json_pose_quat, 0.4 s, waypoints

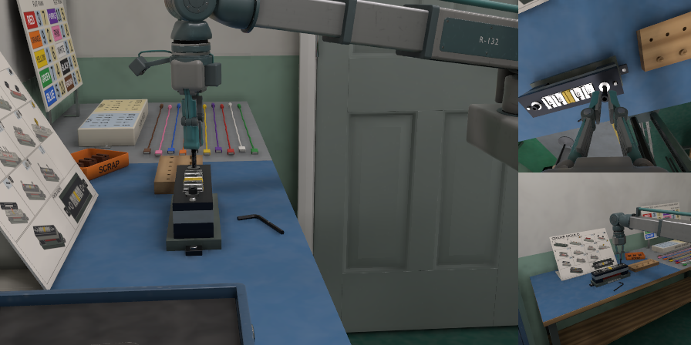R 759 222 975, 0 0 -100, -27 -96 0, 11. Base. Camera 743 1370 1217, -8 -96 -25, -100 8 0
{"arm": {"position": [0.759, 0.222, 0.975], "rotation": [0.001, 0.991, -0.134, 0.001], "gripper": 0.011}, "base": [0.000, 0.000, 0.000]}

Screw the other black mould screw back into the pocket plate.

{"arm": {"position": [0.759, 0.222, 0.947], "gripper": 0.000}}
